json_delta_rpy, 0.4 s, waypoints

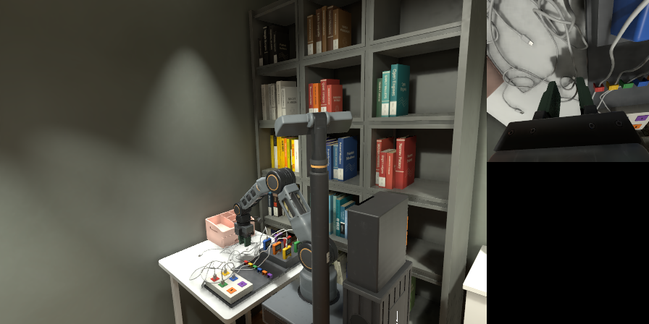R 522 -35 92, 0 0 -100, -100 0 0, 30. Base. Camera -495 832 762, 74 -65 -18, -67 -74 -6

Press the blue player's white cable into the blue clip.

{"arm": {"position": {"x": 1.3, "y": 0.7, "z": -2.5}, "rotation": {"roll": 0.3, "pitch": -0.1, "yaw": 0.1}}}
